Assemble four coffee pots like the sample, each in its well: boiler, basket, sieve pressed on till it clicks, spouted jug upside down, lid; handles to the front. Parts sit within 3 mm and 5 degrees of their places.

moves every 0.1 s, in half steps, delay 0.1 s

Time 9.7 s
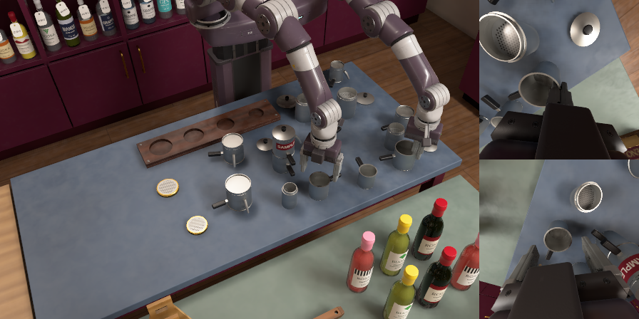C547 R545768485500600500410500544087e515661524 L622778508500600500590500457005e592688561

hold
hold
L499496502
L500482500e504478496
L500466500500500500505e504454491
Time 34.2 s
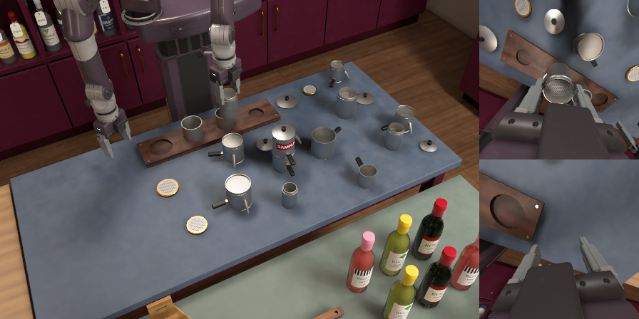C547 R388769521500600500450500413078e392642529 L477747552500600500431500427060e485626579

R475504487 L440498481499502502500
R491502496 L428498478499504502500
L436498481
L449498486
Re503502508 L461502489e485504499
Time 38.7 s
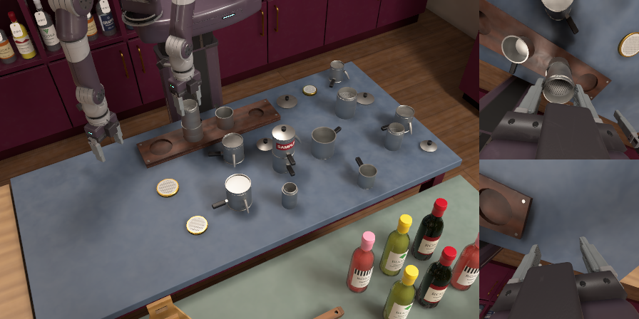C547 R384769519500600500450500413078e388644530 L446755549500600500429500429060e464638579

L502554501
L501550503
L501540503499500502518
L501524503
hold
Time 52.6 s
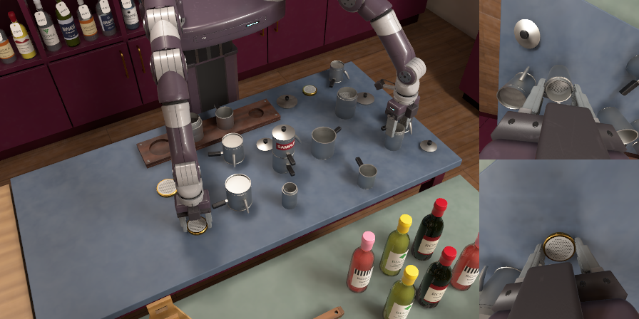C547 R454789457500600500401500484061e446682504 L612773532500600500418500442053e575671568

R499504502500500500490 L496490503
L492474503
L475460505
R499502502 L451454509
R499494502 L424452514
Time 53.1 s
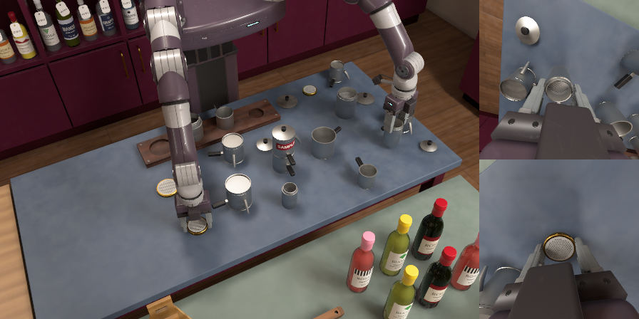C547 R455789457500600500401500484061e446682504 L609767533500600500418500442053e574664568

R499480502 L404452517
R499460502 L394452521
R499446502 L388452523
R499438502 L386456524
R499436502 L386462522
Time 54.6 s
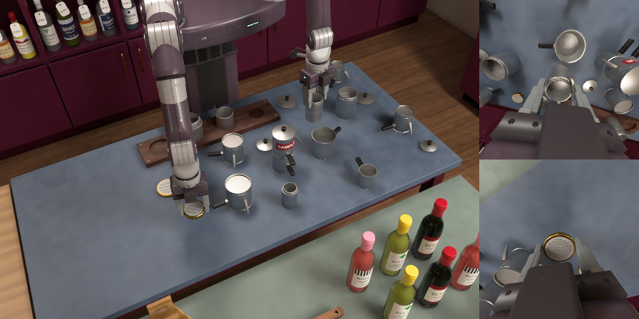C547 R454770457500600500401500484061e446661503 L544749545501600500419501442053e538626567

L389508521
L401510520
L423508515
L447506512
L471504508
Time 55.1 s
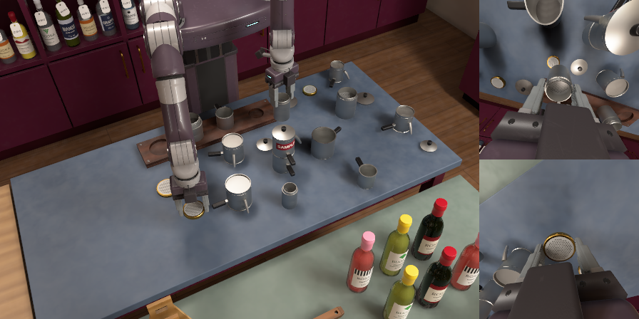C547 R454770457500600500401500484061e446662503 L520751550501600500418501442053e520626566

L491502504499500502500
L499502502
hold
B499499500
B495493500
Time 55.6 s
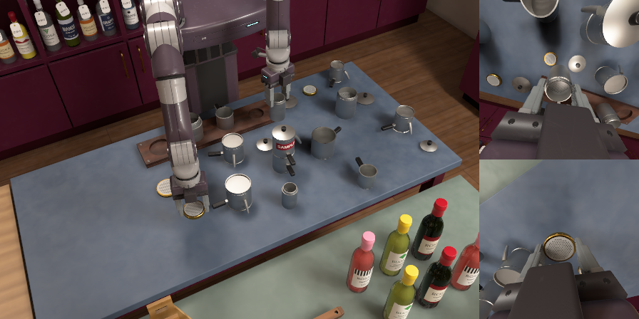C547 R454770457500600500401500484061e446661503 L518751550500600500418500442053e518626565

B488482500
B480469500
B473459501
B469453501
B469451500
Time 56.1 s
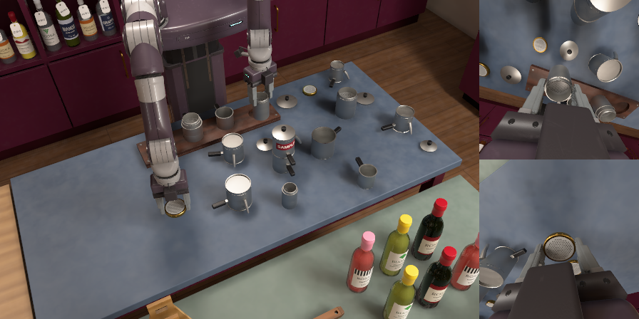C547 R438770459500600500401500484061e432661505 L501751553500600500418500442053e504626568

B471455500
B476463501
B483474500
B491486500
hold
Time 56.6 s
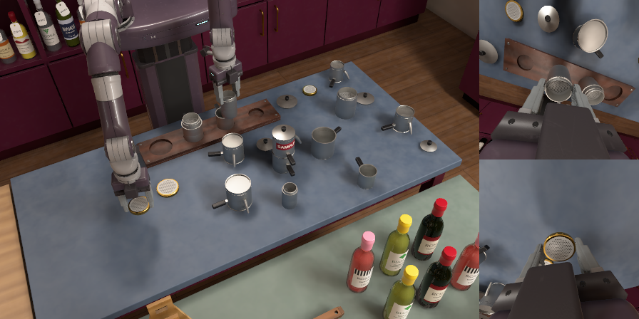C547 R414770462501600500401501484061e407662508 L477751556501600500418500442053e479626571

hold
hold
hold
hold
hold
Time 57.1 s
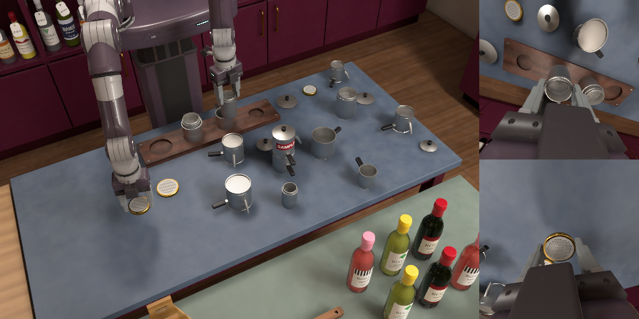C547 R415770462500600500401500484061e406662509 L478751556500600500419500442053e478626571

hold
hold
hold
hold
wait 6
L489504517
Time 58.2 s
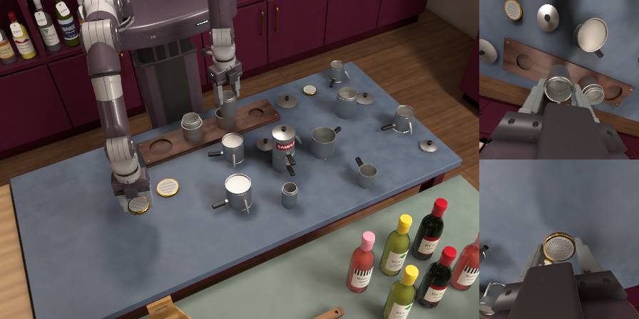C547 R414770462500600500401500484061e406662509 L478751556500600500419500442053e478626571

L480508530
L477508533
L479508528
L489510517
Re501500498 L496514507e499512502
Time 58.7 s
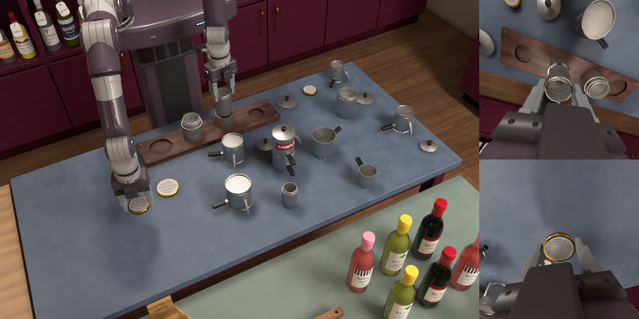C547 R414770462500600500401500484061e406662509 L473753562500600500419500442053e475626572

Re501500498 L499516502e501516503
L499516502
L499512502
L501510503
hold
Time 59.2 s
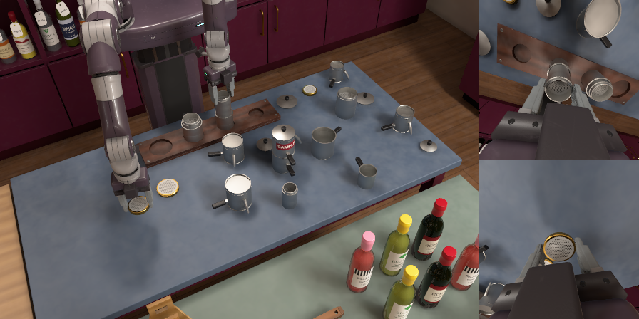C547 R414770462500600500401500484061e406662509 L473756562500600500419500442053e474630572

hold
hold
L499518502
L499536502
Re502500501 L501548503e498542454
L501550503
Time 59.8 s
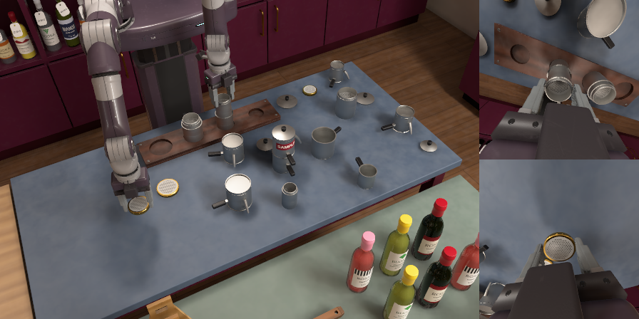C547 R414770462500600500401500484061e406662509 L473760562500600500418500442053e474634570

L499546502
R502500505 L499536502499500502517
R507496521 L500520504
R517494542
R528490565500498500500
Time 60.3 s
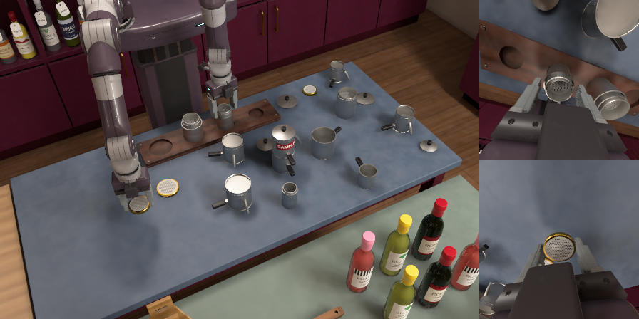C547 R415770464500600500401500484061e407660509 L473770562499600500419500442070e474643563

R535488587500496500500
R542484599500496500500
R545482607502496501500 L499498502
R546482610503496499500 L499484502
R545484612503494499500 L503470504
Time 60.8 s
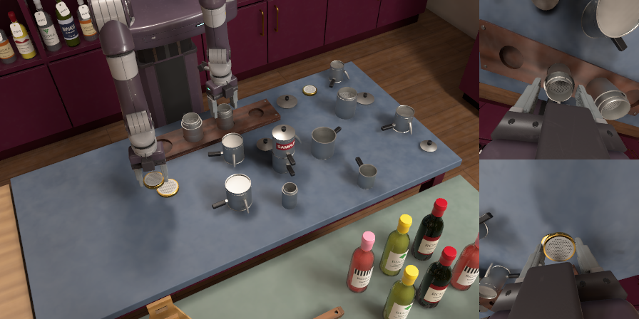C547 R425766486500600499402499481061e416646515 L473770562499600500419500442070e474643563

R547484613 L510460507
R546484613503494499500 L522460513500500500503
R547484611 L548476529
R546486610500496500500 L572494543
R542488599500496500500 L594508554
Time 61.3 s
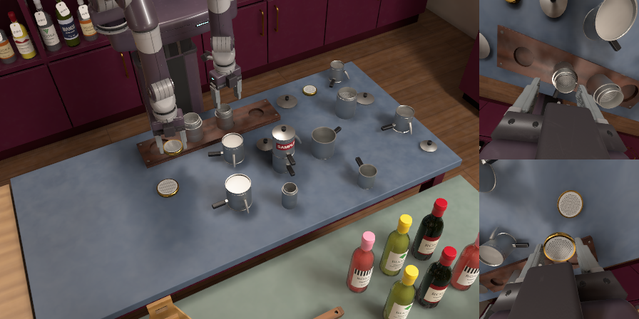C547 R437761514500600500403500477061e430636526 L479761565499600500418499442073e479634567

R538490586502496501500 L606514562501500498505
R531494563 L611522564
R521498547502498501500 L612530563
R516500535501498498500 L609534564
R513502531 L607536563
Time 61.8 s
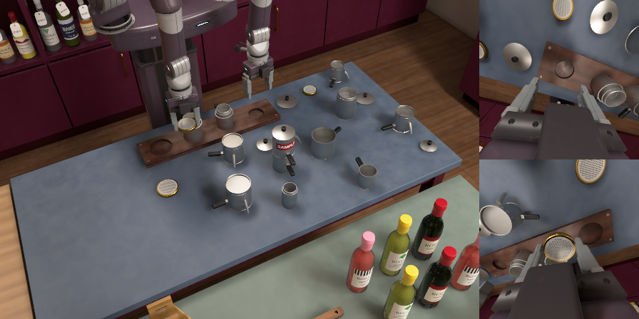C547 R445759535499600500403499475061e442632538 L506765580498600500418498442078e510638576

R513508531 L607536563
R512512530500498500500 L609536564
R506508519 L610536562
L606538562
L597538555e557538564
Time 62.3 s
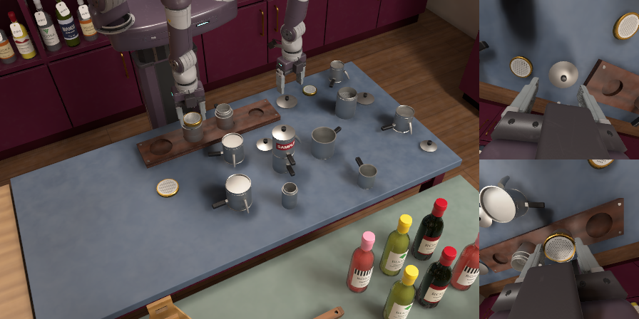C547 R449760542500600500404500473061e446634544 L534774596498600500418498442078e535647597

L584536547e547536553
L565528535e532530538
Re512502495 L547520523e521522526
R497502501 L526510511499500497500
Re510500494 Le501504503
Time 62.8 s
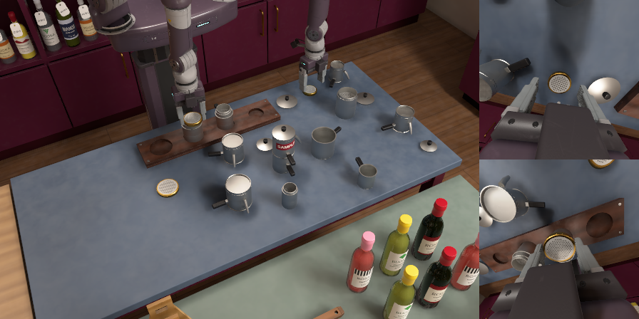C547 R449760542500600500404500473061e446633543 L553781606499600500418499442078e547655609

hold
hold
hold
hold
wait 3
R498502499 L498502499
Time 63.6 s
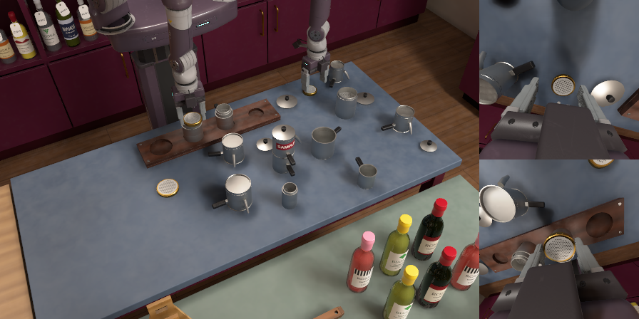C547 R449760542500600500404500473061e447634543 L555782607500600500418500442078e548656610

hold
L498500499
hold
hold
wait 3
R492506516
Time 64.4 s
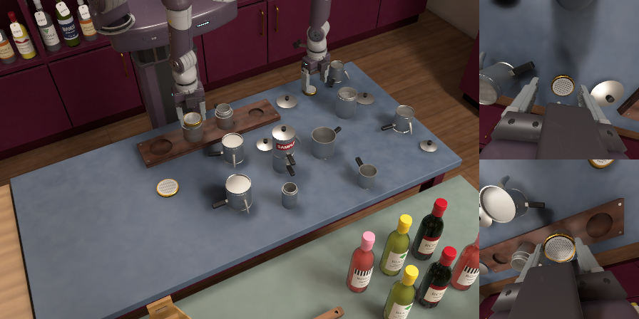C547 R449760542500600500404500473061e447634543 L555782607500600500418500442078e548656609

R487508534
R486510538
R488510532
R491512518
R495512506
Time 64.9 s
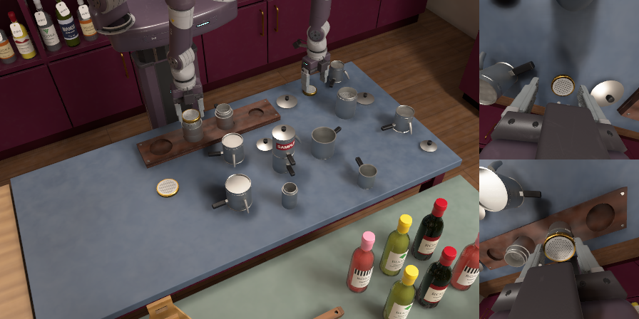C547 R447762548500600500404500474061e450636546 L555782607500600500418500442078e548656609

R497516501
R499516502
R500512500
hold
hold
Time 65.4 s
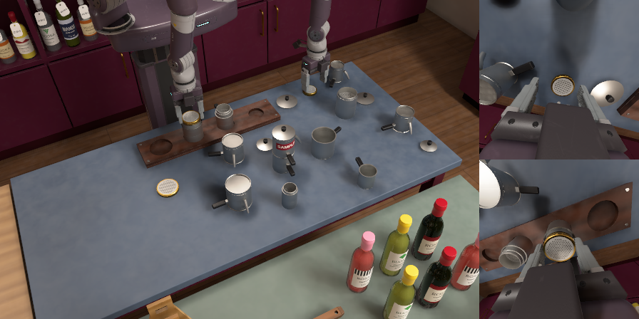C547 R446765549500600500404500473061e452639545 L555782607500600500418500442078e548656609

hold
hold
R497502501500500500512
hold
hold
hold
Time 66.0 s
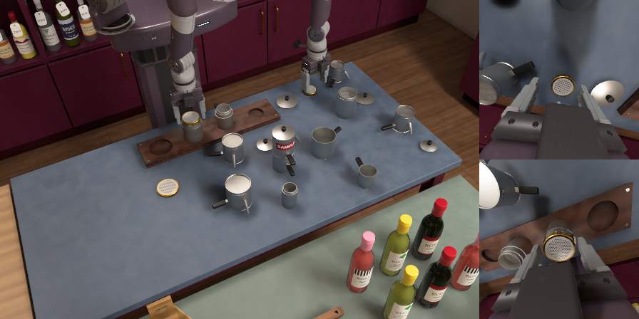C547 R446766549500600500404500473073e452639545 L555782607500600500418500442078e548656609

R499494502
R499484502
R498482499
R497488496
R499494497500500500462
R498502499
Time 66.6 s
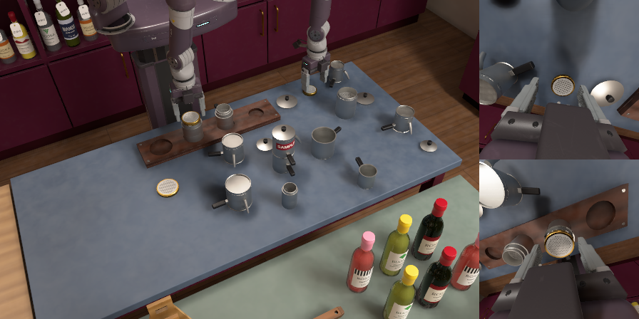C547 R446762549500600500404500473073e450636546 L555782607500600500418500442078e549656609

R499508502
R497510501
R497514501
R498516499
R500518500
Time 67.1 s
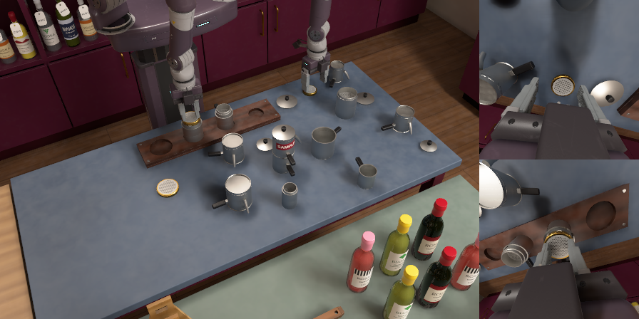C547 R446764549500600500404500473035e451637545 L555782607500600500418500442078e549656609

R498524499
R498528499
R498530499
R498532499
hold
R499502497 L499502497
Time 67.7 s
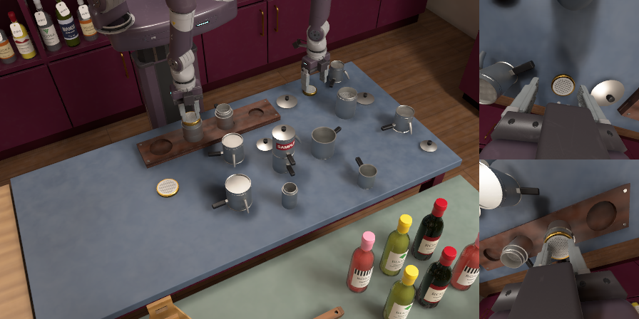C547 R446764549500600500404500473035e451638545 L555782607500600500418500442078e549656609

hold
hold
hold
hold
L497504501
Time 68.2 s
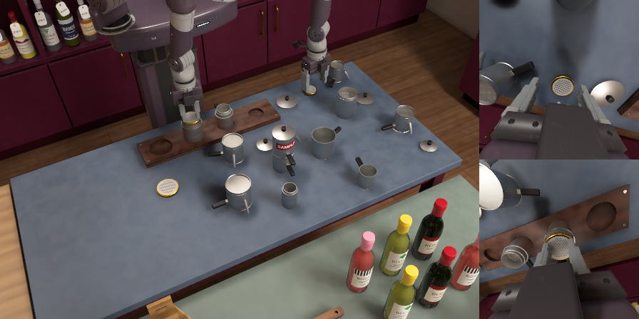C547 R446764548500600500404500473035e451637545 L555782607500600500418500442078e549656609

R498500504 L487514500
R497494505 L477526502
R496482503 L479532503501500498500
R497472496 L490532502501500498460
R499474488 L496520500500500500460
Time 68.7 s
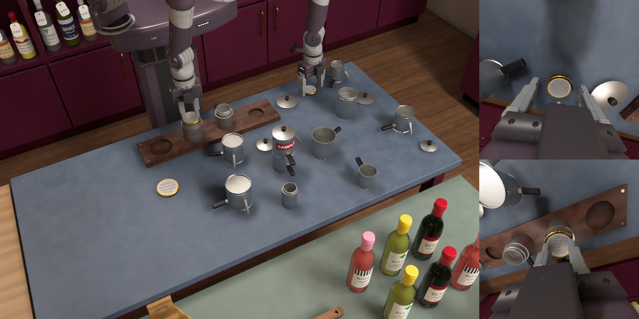C547 R446761549500600500404500473035e450635546 L552788607500600500419500442078e548660609

R502482479 L498508499500500500460
R504492473 L498502499500500500490
R505502467 L498502499500500500490
R506510452 L498502499500500500490
R510516431 L497500501
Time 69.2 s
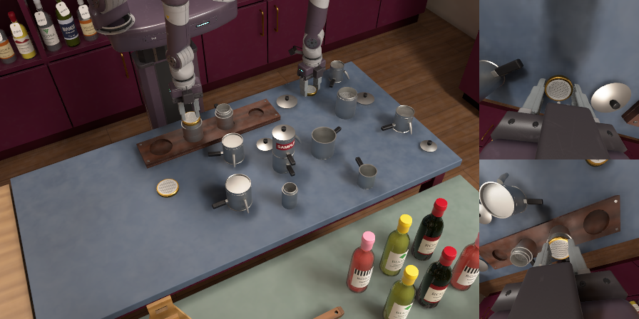C547 R447758542500600500404500473035e446631544 L552789607500600500419500442053e548662608

R513522411 L498486499
R515526398 L496472498
R516530392 L489466495
R514532391 L481470488
R515532398 L475476483
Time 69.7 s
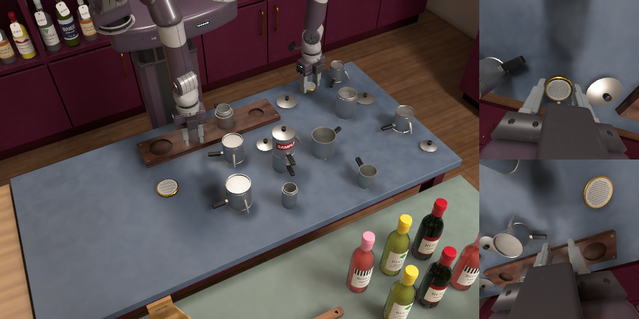C547 R451764517500600501404500473035e440639532 L550783606500600500419500442053e547657608

R513528412 L466482479
R509520433 L450478466
R505514453 L432470453
R504510475 L415466442
L403466434
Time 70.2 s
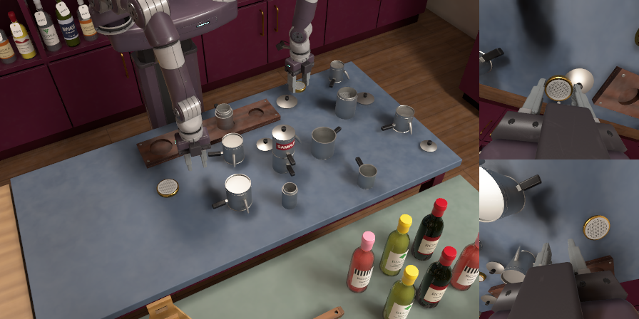C547 R454770498500600500404500473035e436650524 L538776597501600501419501442053e540650598

L398468431
R499500502 L396468430
L396468430
L396468430
L402470433
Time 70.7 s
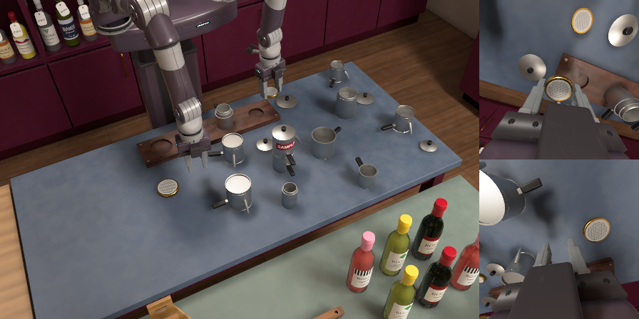C547 R454770498500600500404500473035e436651523 L511767579501600501419502442053e517641576

L409472436
Re498500499 L427478450e423476470
L445486463
L461494471
L469498478
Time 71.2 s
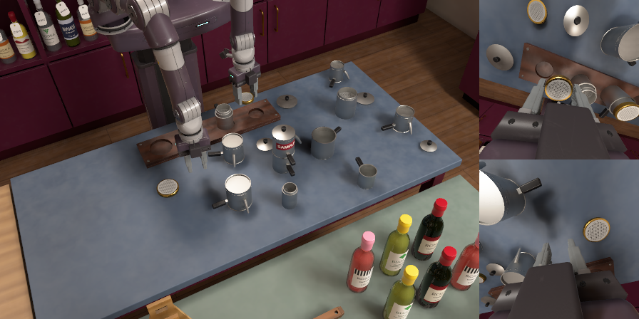C547 R454770498500600500404500473035e436651523 L491761566501600501419501442053e492634566

L469498478
L465500476
L465502476
L467504477
L469506478
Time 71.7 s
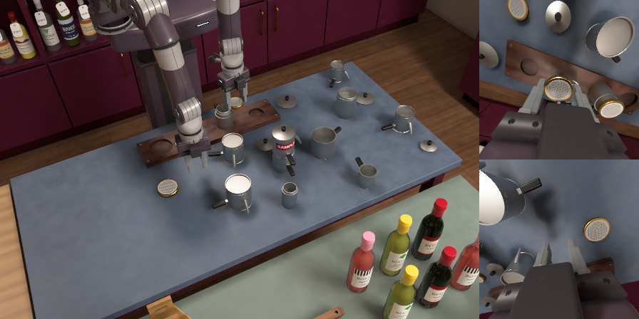C547 R454770498500600500404500473035e436651523 L483761559501600501419501442053e483634564

L470508480
L479506487
hold
hold
hold
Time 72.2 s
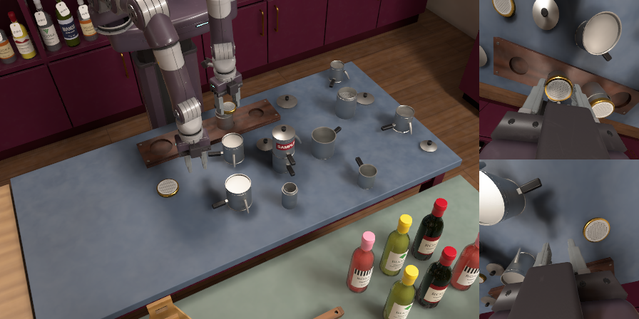C547 R454770498500600500404500473035e436651523 L478762556500600500419501442053e478635562

hold
hold
hold
hold
hold
R501500503 L501502503
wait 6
L487504516497500501500
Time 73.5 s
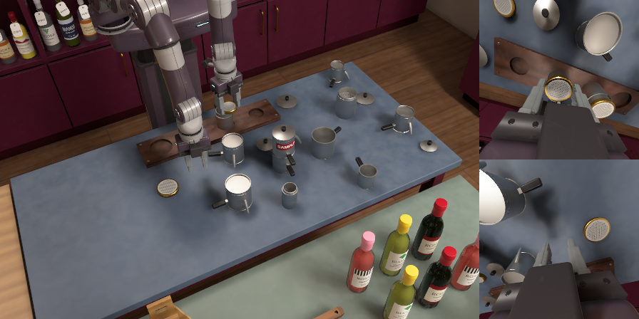C547 R454770498500600500404500473035e436651524 L478762556500600500419501442053e478635562

Re500502500 L477508529e481506502
L475510532
L479510525
L488512514
L495514506
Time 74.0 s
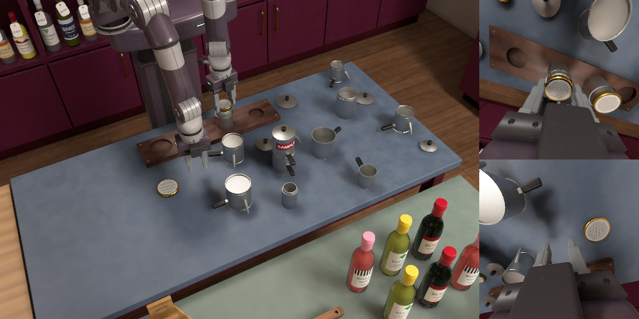C547 R454770498500600500404500473035e436651524 L474763562500600499419500442053e474637563

L499516502
L499516502
L499510502500500500500
L499506502
hold
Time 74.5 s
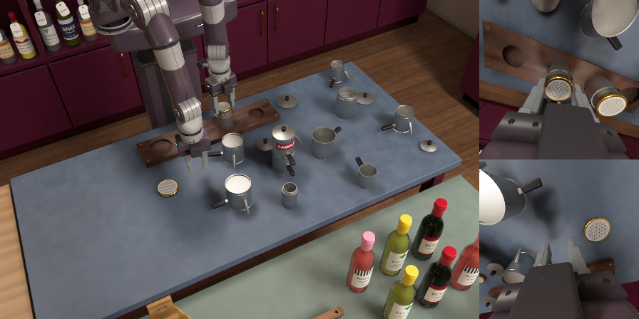C547 R454770498500600500404500473035e436651524 L473767562500600499419500442053e473640561

hold
hold
L499500502500500500512
hold
hold
hold
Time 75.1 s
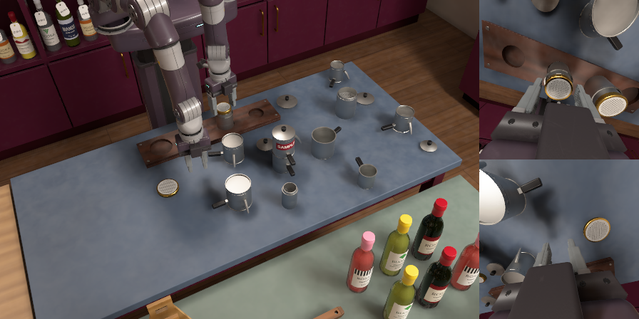C547 R454770498500600500404500473035e436651524 L473767562500600500418500442065e473640561

L500496500
L501484503
L501480503
L499486502
L499494502500500500462
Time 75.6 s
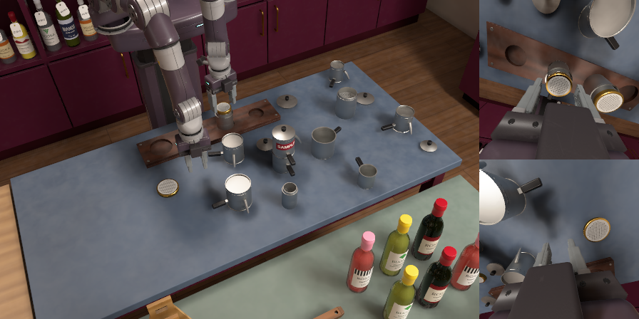C547 R454770498500600500404500473035e436651524 L473764562500600499418500442065e473637563

L499502502
L499508502
L499510502
L501514503
L501516503
